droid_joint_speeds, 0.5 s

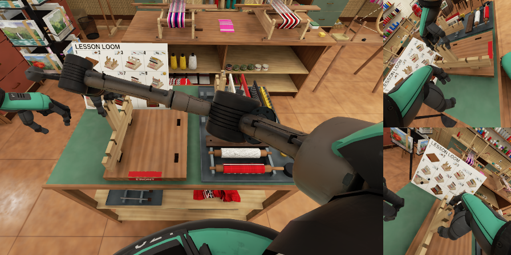R joints 61 -1 -64 74 17 -90 82, 555 92 1028, 5 13 -99, 94 -35 0, 38, tips 15 13 124, 15 87 125, 6 45 63, -10 42 56, -22 41 51. L joints 50 43 -38 73 87 -79 -59, 543 256 1007, 0 0 -100, -32 95 0, 44, tips 15 -17 124, 24 -76 125, 6 -77 125, -10 -40 66, -21 -39 60. Torso joints 376. Base. Head -20 51. Camera 81 -26 1427, 58 -22 -79, -35 -94 1

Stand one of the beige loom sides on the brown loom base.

[-0.03, 0.01, -0.02, 0.01, -0.02, 0.02, 0.02, 0.77, 0.000, 0.000, 0.000, 0.000, 0.000, 0.000, 0.000, 0.000, 0.000, 0.000, 0.000, 0.000, 0.000, 0.000, 0.000, 0.00, 0.00, 0.00, 0.00, 0.00, 0.00, 0.00, 0.53, 0.000, 0.000, 0.000, 0.000, 0.000, 0.000, 0.000, 0.000, 0.000, 0.000, 0.000, 0.000, 0.000, 0.000, 0.000, 0.000, 0.000, 0.000, 0.000, 0.00, 0.00]
